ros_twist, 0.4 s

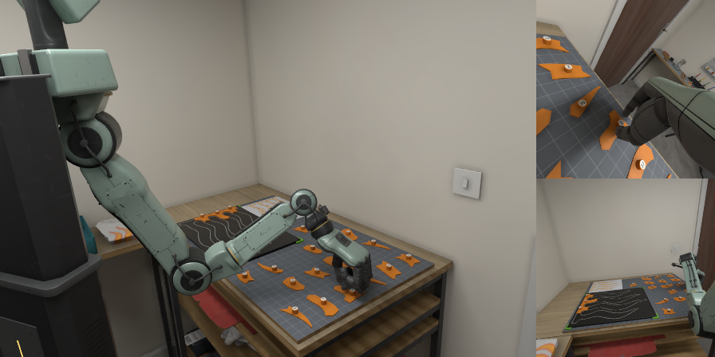R 353 -525 42, -1 -3 -100, -20 -98 3, 11, tips 19 35 148, 20 79 150, 8 52 89, -13 48 79. Base. Camera -531 -688 628, 88 38 -29, 38 -92 -7

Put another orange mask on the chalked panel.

twist: {linear: {x: 0.001, y: 0.000, z: -0.017}, angular: {x: 0.00, y: 0.00, z: 0.00}}
gripper: {position: 0.004}
thumb: {thumb_x: 0.000, thumb_y: 0.010, thumb_z: 0.000}
index: {index_x: 0.002, index_y: -0.008, index_z: 0.000}
middle: {middle_x: 0.000, middle_y: 0.000, middle_z: 0.000}
ring: {ring_x: 0.000, ring_y: 0.000, ring_z: 0.000}
cmd_vel: {linear: {x: 0.000, y: 0.000}, angular: {z: 0.000}}
